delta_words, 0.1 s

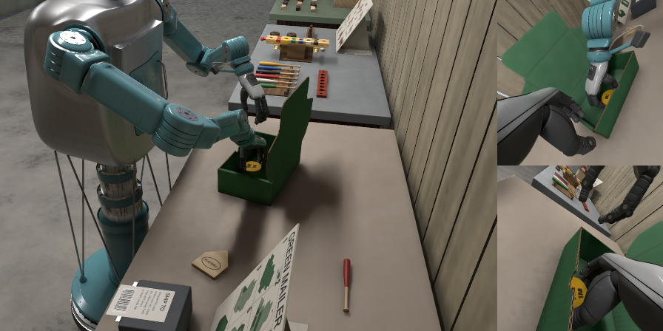R 36 759 1209, 0 100 0, 69 0 73, 57, tips 15 5 124, 21 78 125, 4 77 125. L 29 646 1330, -1 100 1, -68 -1 74, 40, tips 15 -19 124, 21 -75 126, 4 -74 125. Base. Camera 777, 1 53 85, 100 -3 0

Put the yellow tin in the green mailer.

R up 2 tipaway 0 open 16t500492500i500514500m500516500 L right 0 close 1t500500500i501500500m500500500
